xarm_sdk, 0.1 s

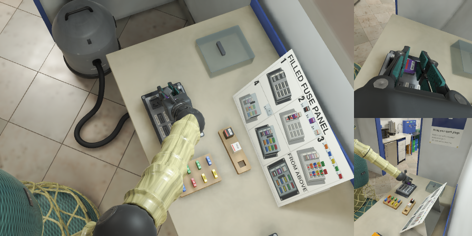R 740 116 91, 6 76 -64, 100 -9 0, 27. Camera 495 -359 1297, 18 29 -94, 88 -47 2
arm.set_servo_cartesian([739.7, 116.3, 91.3, -179.7, -49.9, 84.8])
arm.set_gripper_position(202)

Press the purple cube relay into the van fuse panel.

arm.set_servo_cartesian([740.8, 116.9, 86.4, -179.9, -49.9, 84.9])
arm.set_gripper_position(7)
